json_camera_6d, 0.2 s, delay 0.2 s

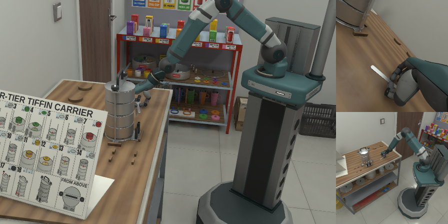R -140 -22 1624, -13 89 43, -98 -7 -17, 0, tips 18 35 106, 19 55 108, 7 43 68. Base. Camera 1620, 6 -89 -45
{"arm": {"position": [-0.140, -0.022, 1.624], "rotation": [0.119, 0.447, -0.886, -0.984, -0.066, -0.165], "gripper": 0.000, "thumb": [0.018, 0.035, 0.106], "index": [0.019, 0.055, 0.108], "middle": [0.007, 0.043, 0.068]}, "base": [0.000, 0.000, 0.000]}

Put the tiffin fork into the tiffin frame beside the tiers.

{"arm": {"position": [-0.139, -0.032, 1.619], "rotation": [0.119, 0.448, -0.886, -0.984, -0.066, -0.165], "gripper": 0.000, "thumb": [0.018, 0.037, 0.105], "index": [0.020, 0.051, 0.106], "middle": [0.007, 0.044, 0.065]}, "base": [0.000, 0.000, 0.000]}
